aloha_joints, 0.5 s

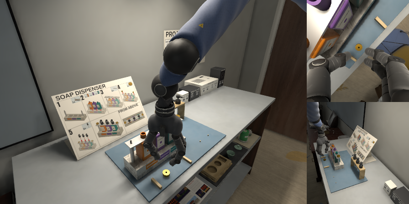R joints 132 -13 -117 108 -42 28 -10, 516 289 925, 0 -1 -100, -73 -69 1, 34, tips 0 -29 176, 15 27 178, -15 27 178. Torso joints 583. Base. Camera 165 552 1341, 77 -48 -42, -54 -84 -3
[2.302, -0.235, -2.046, 1.887, -0.739, 0.489, -0.172, 0.22, 0.000, -0.029, 0.176, 0.015, 0.027, 0.178, -0.015, 0.027, 0.178, 0.583, 0.000, 0.000, 0.000]

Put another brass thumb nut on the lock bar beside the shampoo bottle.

[2.206, -0.251, -2.064, 1.886, -0.770, 0.395, -0.491, 0.22, 0.000, -0.028, 0.176, 0.015, 0.028, 0.178, -0.015, 0.028, 0.178, 0.583, 0.000, 0.000, 0.000]
